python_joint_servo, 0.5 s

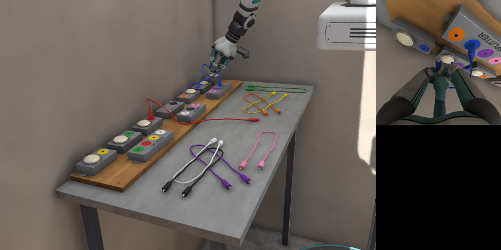R joints 39 59 90 -103 -23 6, 641 -346 104, 55 4 -83, 35 90 27, 21, tips 0 21 116, -5 5 130, 9 8 144, 15 -17 86, -10 -5 143. Torso joints 884. Base. Camera 78 1074 473, 41 -83 -38, -91 -42 -5
arm.servo_j([0.676, 1.028, 1.566, -1.803, -0.394, 0.104])
arm.gripper.move(0.021)
arm.move_thumb(0.000, 0.021, 0.116)
arm.move_index(-0.005, 0.005, 0.130)
arm.move_middle(0.009, 0.008, 0.144)
arm.move_ring(0.015, -0.017, 0.086)
arm.move_little(-0.010, -0.005, 0.143)
torso.move(0.884)
base.move(0.000, 0.000, 0.000)

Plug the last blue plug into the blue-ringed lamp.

arm.servo_j([0.519, 0.858, 1.888, -1.154, -0.126, -0.004])
arm.gripper.move(0.018)
arm.move_thumb(0.000, 0.024, 0.111)
arm.move_index(-0.014, 0.005, 0.120)
arm.move_middle(-0.003, -0.003, 0.133)
arm.move_ring(0.012, -0.017, 0.093)
arm.move_little(0.004, 0.004, 0.133)
